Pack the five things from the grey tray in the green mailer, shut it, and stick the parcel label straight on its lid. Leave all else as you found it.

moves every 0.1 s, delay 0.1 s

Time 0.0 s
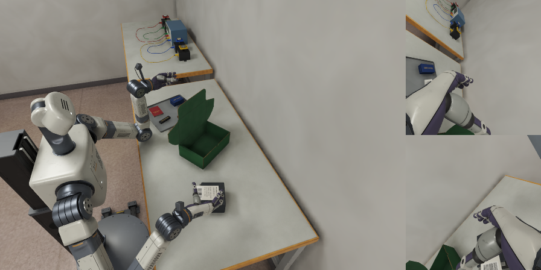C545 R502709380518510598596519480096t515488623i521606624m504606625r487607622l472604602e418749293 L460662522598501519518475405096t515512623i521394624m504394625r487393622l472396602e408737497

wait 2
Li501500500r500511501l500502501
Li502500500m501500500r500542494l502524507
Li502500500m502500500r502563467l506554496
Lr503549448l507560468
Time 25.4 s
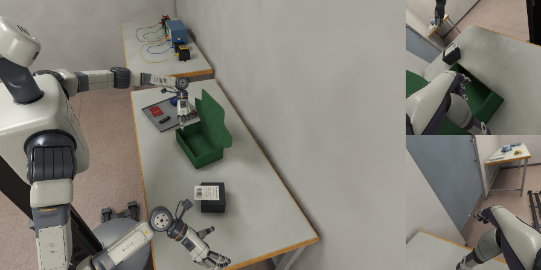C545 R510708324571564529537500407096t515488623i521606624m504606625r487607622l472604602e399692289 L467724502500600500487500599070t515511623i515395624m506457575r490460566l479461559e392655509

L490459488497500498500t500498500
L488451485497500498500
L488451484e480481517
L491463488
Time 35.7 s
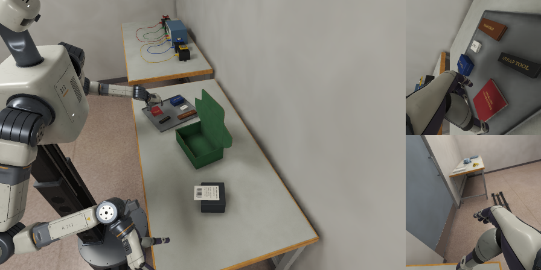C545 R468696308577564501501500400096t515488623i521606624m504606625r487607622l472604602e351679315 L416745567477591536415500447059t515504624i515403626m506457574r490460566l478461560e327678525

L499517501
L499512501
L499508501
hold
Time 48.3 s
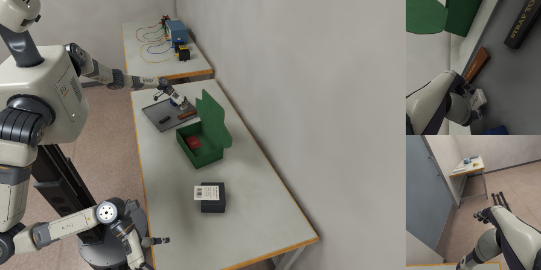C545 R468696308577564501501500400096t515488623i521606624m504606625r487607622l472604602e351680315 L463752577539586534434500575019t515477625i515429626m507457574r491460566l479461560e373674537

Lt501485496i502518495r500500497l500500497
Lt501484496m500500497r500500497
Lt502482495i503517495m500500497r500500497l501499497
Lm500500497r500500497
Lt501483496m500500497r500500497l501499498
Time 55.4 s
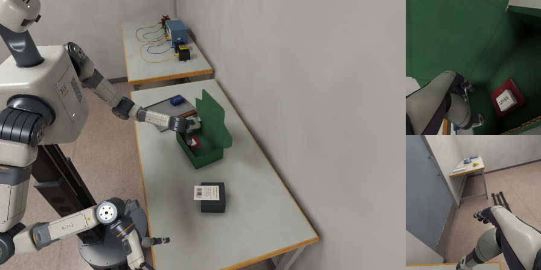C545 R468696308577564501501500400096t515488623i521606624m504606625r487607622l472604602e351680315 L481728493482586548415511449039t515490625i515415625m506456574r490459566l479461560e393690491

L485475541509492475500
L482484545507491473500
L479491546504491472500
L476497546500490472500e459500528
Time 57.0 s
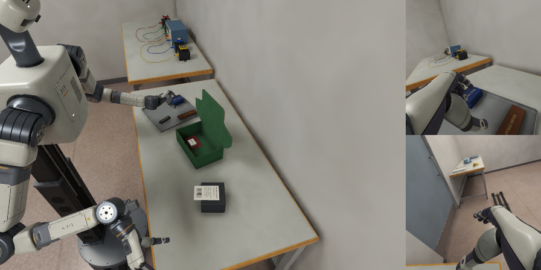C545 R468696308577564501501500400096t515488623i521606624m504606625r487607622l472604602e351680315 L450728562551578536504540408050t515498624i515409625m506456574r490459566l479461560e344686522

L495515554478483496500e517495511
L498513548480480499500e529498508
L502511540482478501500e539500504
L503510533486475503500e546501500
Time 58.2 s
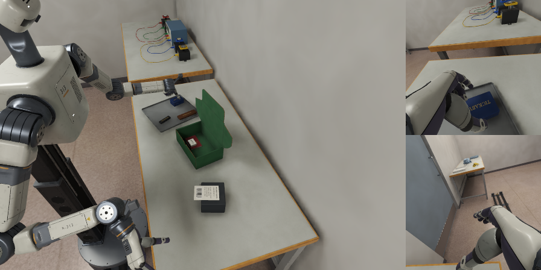C545 R468696308577564501501500400096t515488623i521606624m504606625r487607622l472604602e351680315 L448738593535589528563500422050t515498624i515409625m506456574r490459566l479461560e373684525

L502508500
L503515501
L504522501
L504522502500501500500
L503519501
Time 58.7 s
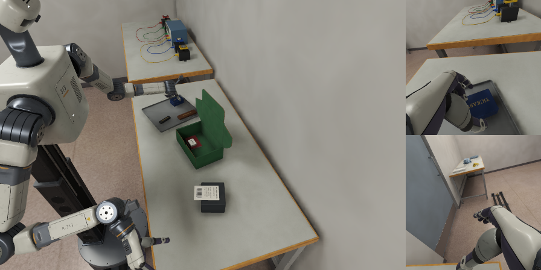C545 R468696308577564501501500400096t515488623i521606624m504606625r487607622l472604602e351680315 L449742594535589528563500422050t515498624i515409625m506456574r490459566l479461560e375684524

L502513501
hold
L500502501
hold
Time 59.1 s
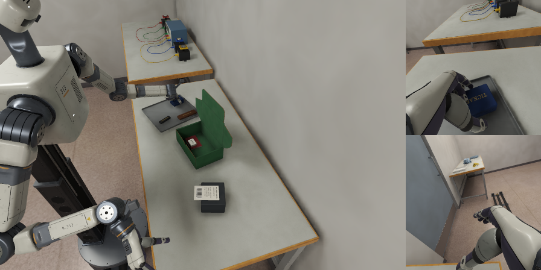C545 R468696308577564501501500400096t515488623i521606624m504606625r487607622l472604602e351680315 L450748594536589528562500422050t515498624i515409625m506456574r490459566l479461560e378684523

Lt500494500i500507500
L500500500t500488500i500513500
Lt500488500
Lt499496500i500501500
Lt500497500i501504500m500500499r500500499l500499499
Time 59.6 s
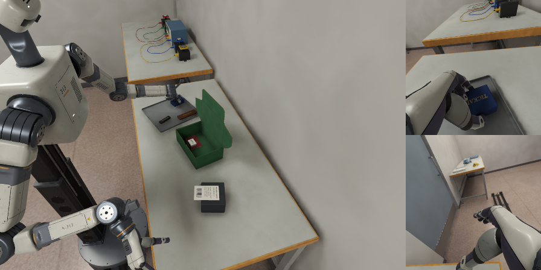C545 R468696308577564501501500400096t515488623i521606624m504606625r487607622l472604602e351680315 L450748594536589528562500422037t515489625i515419625m506456574r490459566l479461560e378684523

Lt500491499i501512499m500500497r500500497l501500498
Lt501484498i502519497l501500497
Li501517498m500500497r500500497l501500497
Lt502481498i502518497m501500497r500500497
Lm501500497r500500497l500500497
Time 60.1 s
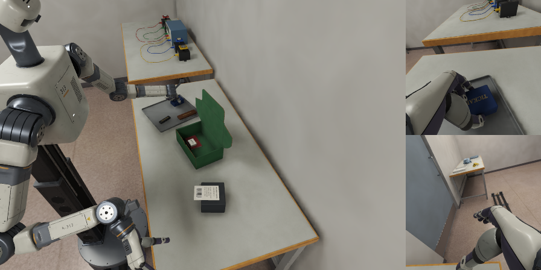C545 R468696308577564501501500400096t515488623i521606624m504606625r487607622l472604602e351680315 L450748594536589528562500422035t515488624i515421625m506456571r490459563l479461557e378684523

Lm500500497r500500497
hold
Lm500500497r500499497l500499498
hold
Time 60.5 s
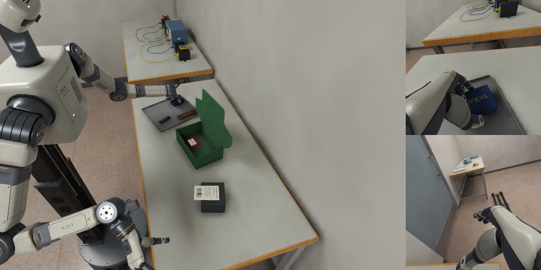C545 R468696308577564501501500400096t515488623i521606624m504606625r487607622l472604602e351680315 L450748594536589528562500422035t516488624i515421625m506456567r490460559l479461554e378684523

L500498500m500500497l500499498
L500495500r499499498l500499499
L499486499
L498475498m500499499l500499499
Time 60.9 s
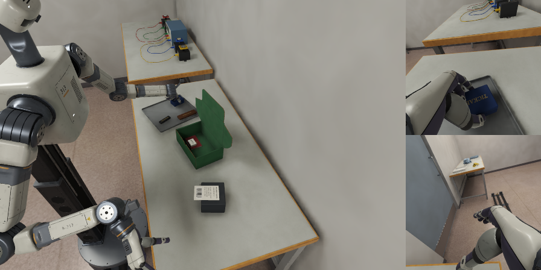C545 R468696308577564501501500400096t515488623i521606624m504606625r487607622l472604602e351680315 L450747594536589528562500422035t515488625i515421625m506456564r490458557l478459552e378684523

L498465492500503499500
L498457484499507498500e470500508
L501457473499513496500e464501508
L504462462498518495500e461501505
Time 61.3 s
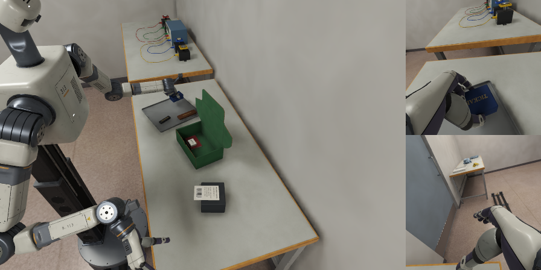C545 R468696308577564501501500400096t515488623i521606624m504606625r487607622l472604602e351680315 L450734590538589525558498418035t515488625i515421625m506455563r490458556l478459551e371684525

L508472451498522494500e463503500
L510479445498523494500e467503498
L513485441498524494500e472502496
L515489439498524495500e479502496
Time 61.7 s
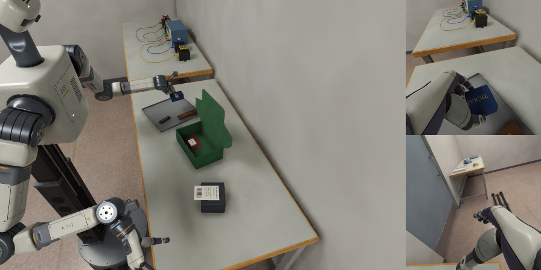C545 R468696308577564501501500400096t515488623i521606624m504606625r487607622l472604602e351680315 L453724572550586511533493406035t515488625i515421625m506455563r490458556l478459551e357685526

L516490438499523497500e487501496
L517492438500522499500e494502497
L518492437501521500500e501502497
L520493437501521501500e507503497
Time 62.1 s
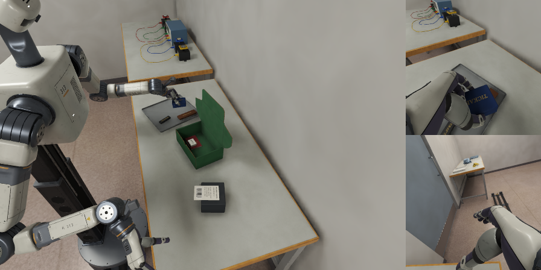C545 R468696308577564501501500400096t515488623i521606624m504606625r487607622l472604602e351680315 L460720548554584495504492400035t515488625i515421625m506455563r490458556l478459551e352686524

L521492436501522501500e511503496
L521492438501522500500e513503495
L522493439502522499500e515503495
L524496440502522498500e518503494
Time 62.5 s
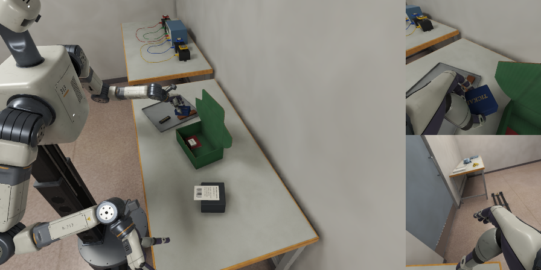C545 R468696308577564501501500400096t515488623i521606624m504606625r487607622l472604602e351680315 L467717524550585482477494403035t515488625i515421625m506455563r490458556l478459551e355687522

L527499441503523498500e523503494
L529503442503524499500e527503493
L530505444503524500500e531502493
L531507446503524501500e534500492
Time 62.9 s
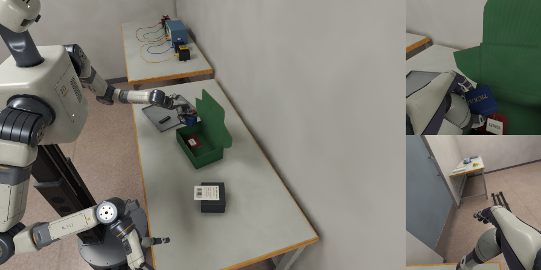C545 R468696308577564501501500400096t515488623i521606624m504606625r487607622l472604602e351680315 L477718501544585472449498414035t515488625i515421625m506455563r490458556l478459551e363688520

L532508447503524501500e537498491
L532509447503524502500e539496489
L531508450503523502500e539495489
L528507456503521502500e537493489
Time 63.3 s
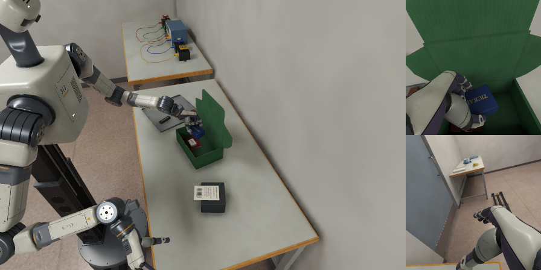C545 R468696308577564501501500400096t515488623i521606624m504606625r487607622l472604602e351680315 L489721481532588464425500434035t515488625i515421625m506455563r490458556l478459551e377688516

L522507466502517501500
L515504478501512501500
L508502489500507500500t503482497i501518497r500499500
L503500496500504500500
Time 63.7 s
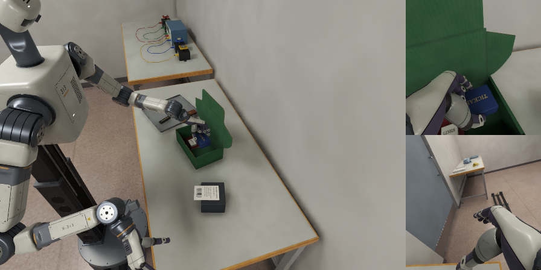C545 R468696308577564501501500400096t515488623i521606624m504606625r487607622l472604602e351680315 L497723469522589460413500451035t515488625i515421625m506455563r490458556l478459551e388686513

L500500499500501500500
hold
Lt500482498
L500501500
L500507500
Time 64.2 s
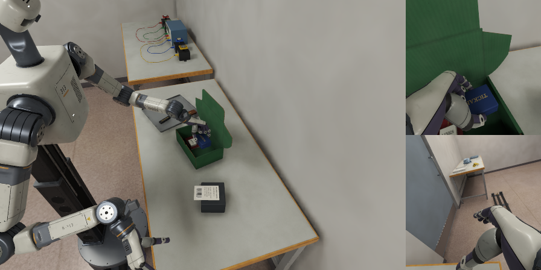C545 R468696308577564501501500400096t515488623i521606624m504606625r487607622l472604602e351680315 L497723468522589460412500453035t517488624i514421625m506455563r490457556l478459551e390685513

L500516500
L500529500
L500538500
L500542501
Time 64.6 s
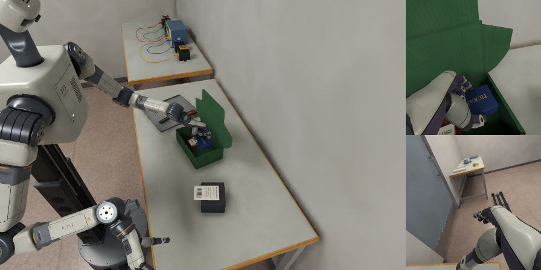C545 R468696308577564501501500400096t515488623i521606624m504606625r487607622l472604602e351680315 L497729468522589460412500453035t517488624i514421625m506455563r490457556l478459551e389686511

L500540501
L500534501
L500525500e503502494
L500516500t499482498
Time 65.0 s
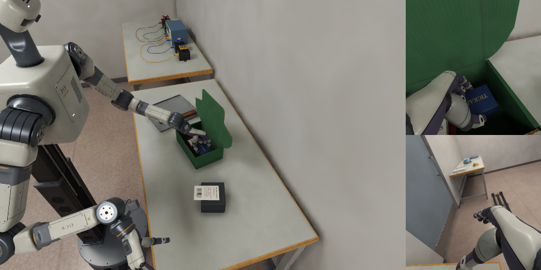C545 R468696308577564501501500400096t515488623i521606624m504606625r487607622l472604602e351680315 L497744468521589460412500453035t517488624i514421625m506455563r490457556l478459551e388688506

L501509500t500486499i502514499
L500505500t500495500i500505500
L500501500t501501500i500499500
Lt501503500i500497500
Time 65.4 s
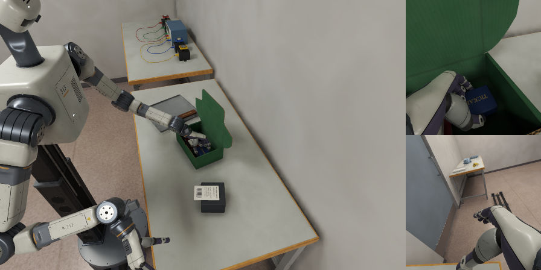C545 R468696308577564501501500400096t515488623i521606624m504606625r487607622l472604602e351680315 L498749468522589460412500453036t515489624i515421625m506455563r490457556l478459551e389688505

Lt501505500i500495500
Lt500508500i500491500m500501505r500501502l500500503
Lt499504500i500493500m500500506r500502506l500501503
Lt499501500i500497500m500500506r500501504l501502506
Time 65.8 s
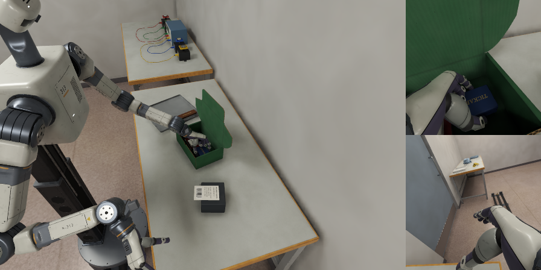C545 R468696308577564501501500400096t515488623i521606624m504606625r487607622l472604602e351680315 L497749468522589460412500452044t516494624i514414625m506456564r490458557l478459552e389689505

Lm500500506l501501503
Li501500500m500501505r500500502l500500503
Ll500500502
Lr500500502
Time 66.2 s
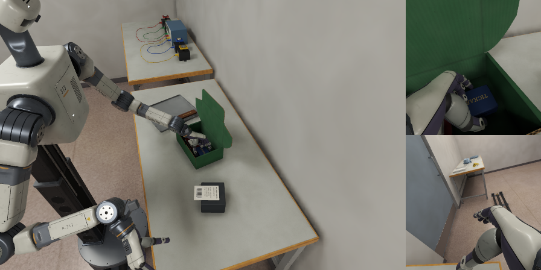C545 R468696308577564501501500400096t515488623i521606624m504606625r487607622l472604602e351680315 L497749468522589460412500452047t515496624i515411625m506456573r490459561l478460557e389689505

Lr500500502
Lr500500502l501500501
L500498500r500500502
L500494500
L500484500r500501501l500501501
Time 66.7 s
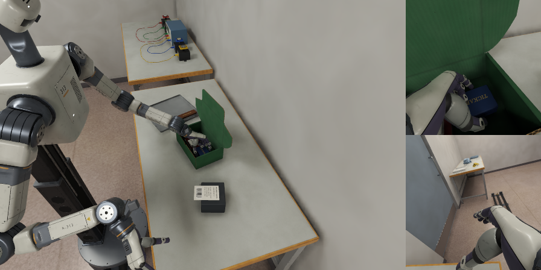C545 R468696308577564501501500400096t515488623i521606624m504606625r487607622l472604602e351680315 L497748468522589460412500452047t515496624i515411625m506457574r490459565l479460559e389689505

L499471500501501500500r500501501
L496460503503502500500
L491452507507504500500
L482453513514507499500t500488500i500512500
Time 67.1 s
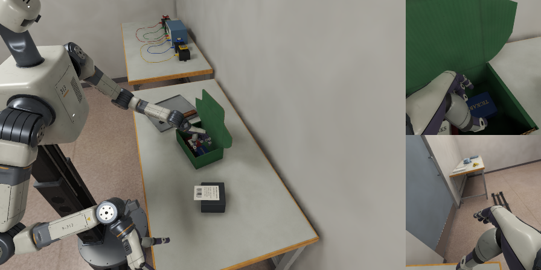C545 R468696308577564501501500400096t515488623i521606624m504606625r487607622l472604602e351680315 L496737469521590462411501454047t515496624i515411625m506457574r490460566l479461560e388688509

L473459520520509498500e487487535
L464470526524511497500t500489500i500511500e481485539
L461479530526511497500t500499500i500502500
L459488532526512497500t500494499i500507499m500500499r500500498l500499498
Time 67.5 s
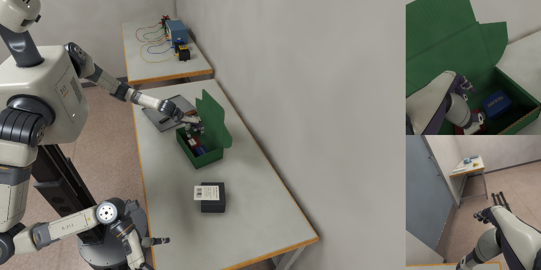C545 R468696308577564501502500400096t515488623i521606624m504606625r487607622l472604602e351680315 L486723477521596484407514466028t515484625i515424626m506457574r490460566l479461560e384683521

L459493535524513497500t500498500i500502500m500500501r500499500l500499500
L458498539522514497500t500499500i500502500m500500501r500500501
L457501542521515497500t500493499i500508499m500500499r500500499l501500499
L456505544520515497500t500499500i500499500m500499500r500501500l501500500e462461541
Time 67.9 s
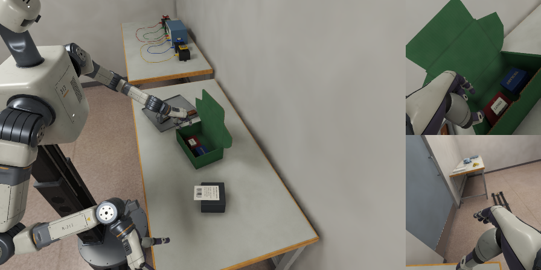C545 R468696308577564501502500400096t515488623i521606624m504606625r487607622l472604602e351680315 L470720492525596511404526489025t515481624i515427625m506457574r490460566l478460560e372676535

L456508546520515497500i500497500e462456539
L457512547520515497500m500500501r500500501e465455534
L460516546519515499500
L462519546519516501500t500501500
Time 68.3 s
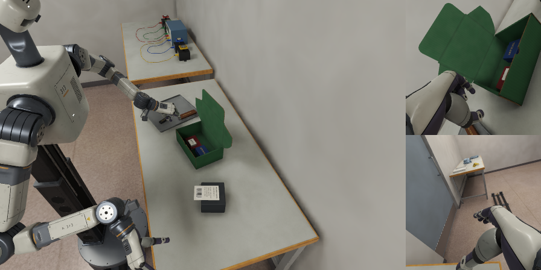C545 R468696308577564501502500400096t515488623i521606624m504606625r487607622l472604602e351680315 L454723510532590530406529515024t515480624i515426625m506456574r490460566l479461559e357661549

L464523547519517504500
L466526546518519506500
L469528545516520508500
L474526541513520508500
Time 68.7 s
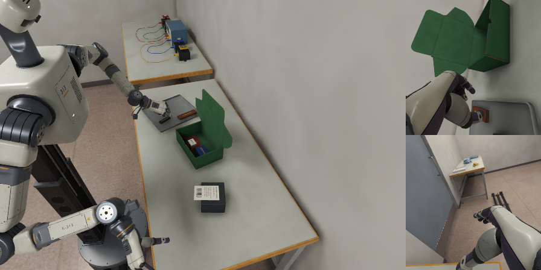C545 R468696308577564501502500400096t515488623i521606624m504606625r487607622l472604602e351680315 L441731527537583543411518542025t515481624i515425625m506457574r490460566l479460559e350646557

L478525537511520508500
L483520529509517506500
L488515520506512504500
L493509510503507502500
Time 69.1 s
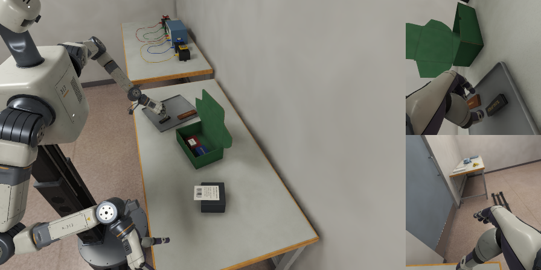C545 R468696308577564501501500400096t515488623i521606624m504606625r487607622l472604602e351680315 L433740540540580545423502564025t515481624i515425625m506457574r490460566l479460559e348639559

L498503504
hold
hold
hold
L501508502
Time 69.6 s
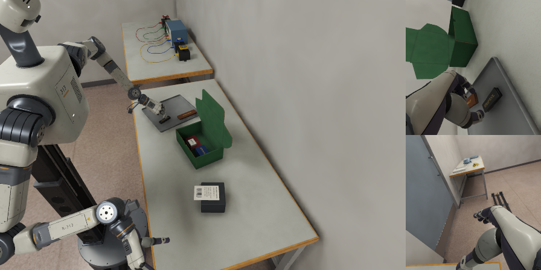C545 R468696308577564501501500400096t515488623i521606624m504606625r487607622l472604602e351680315 L432742542541580544426500567025t515481624i515425625m506457574r490460566l479460559e347639559

L502516503
L503523505
L504522505
L503518504
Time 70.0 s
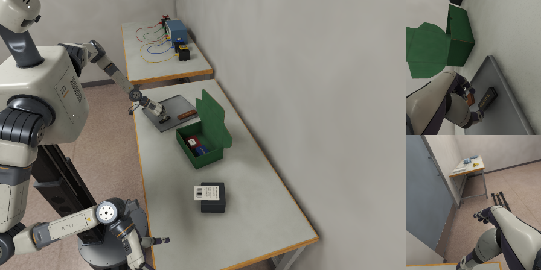C545 R468696308577564501501500400096t515488623i521606624m504606625r487607622l472604602e351680315 L433746543541580544426501567025t515481624i515425625m506457574r490460566l479460559e346644557

L502513502
hold
hold
L500500500
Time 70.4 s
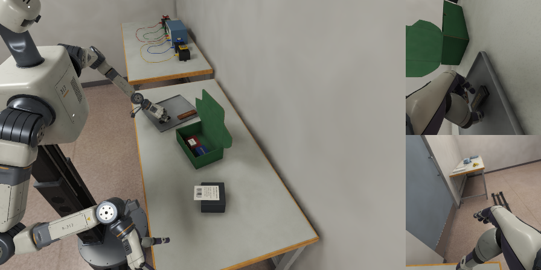C545 R468696308577564501501500400096t515488623i521606624m504606625r487607622l472604602e351680315 L434752544541580544426501567025t515481624i515425625m506457574r490460566l479460559e345650554

Lt500494500i500505500
Lt500488500i500511500
Lt500489500i500511500
Lt500499500i500501500
Lt501494498i501506498m500500499r500500499l500500499
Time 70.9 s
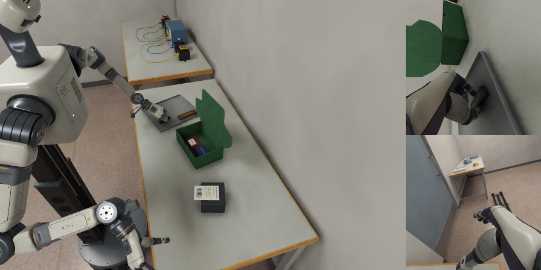C545 R468696308577564501501500400096t515488623i521606624m504606625r487607622l472604602e351680315 L433752544541580544426500567013t515473624i515433625m506457574r490460566l479460559e345650554

Lt501488496i502512496m500500497r500500497l500500497
Lt501483495i502517495
Lt501485496m500500497r500500497l501500497
Lm500500497r500500497
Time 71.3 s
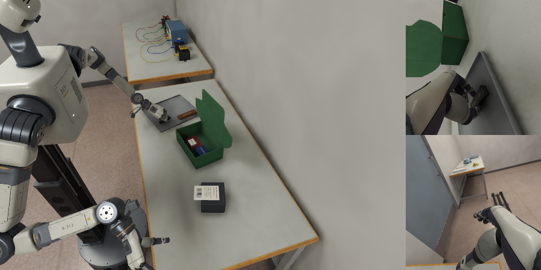C545 R468696308577564501501500400096t515488623i521606624m504606625r487607622l472604602e351680315 L434752544541580544426501567008t515470624i516436625m506457572r490460564l479460557e345650554

Lm500500497r500500497l500500498
Lm500500497r500500497l500500498
Li502514495m500500497r500500497l500500498
L500498500
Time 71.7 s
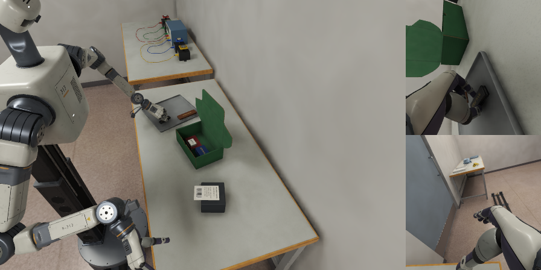C545 R468696308577564501501500400096t515488623i521606624m504606625r487607622l472604602e351680315 L434752544541580544426501567009t515470624i515436625m507456568r490460560l479460554e345650554

L500495500m500500497r500499498l500499498
L499486499
L498475497
L499464492502498499500m500499498r499499499l500499499
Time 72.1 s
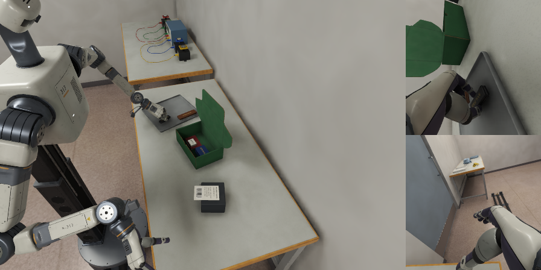C545 R468696308577564501501500400096t515488623i521606624m504606625r487607622l472604602e351680315 L433750544541580544426501567009t515470624i515436624m507456565r490460557l479459552e345648555

L503456485503494496500
L510455476505489492500
L518461467507485489500r500498499
L525470459507481488500e506539487
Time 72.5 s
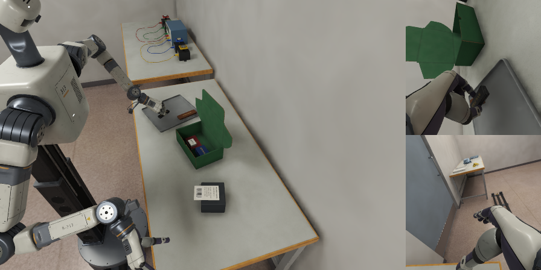C545 R468696308577564501501500400096t515488623i521606624m504606625r487607622l472604602e351680315 L435734539541576550422502562009t515470624i515436624m507455563r490459557l478458551e348636560

L530478453506478489500e509562476
L535483451503477491500
L538487451500476495500
L540489453498476498500
